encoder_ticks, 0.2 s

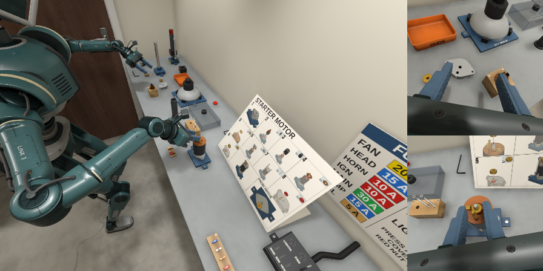R joints 44 73 -49 113 -125 46 30, 546 -328 154, 75 19 -64, 24 -97 0, 24. L joints -14 72 9 115 -93 40 -20, 473 340 136, 68 -45 -58, -56 -83 0, 67. Torso joints 411. Base. Camera 378 -803 673, 28 64 -71, 93 -37 3
2553,2877,1496,3328,628,2569,2390,24,1885,2867,2153,3361,995,2501,1824,67,411,0,0,2048

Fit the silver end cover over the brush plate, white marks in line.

2555,2912,1506,3360,652,2574,2395,24,2073,2813,1970,3231,1062,2542,1656,102,410,0,0,2048
